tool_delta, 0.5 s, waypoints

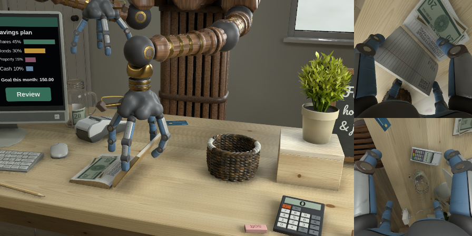R -274 213 1440, 4 100 -3, -95 2 -31, 195, tips 0 -110 179, 109 0 179, 0 109 179, -109 0 179. L -98 437 1004, 0 100 1, -95 0 31, 114, tips 0 91 184, 103 -1 181, 0 -43 179, -102 0 180. Camera 526, 1 32 95, 100 -2 0

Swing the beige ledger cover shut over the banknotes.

R500500500500500500500i500500500 L500500500500500500453t500453499i484500504m500501500r515500503
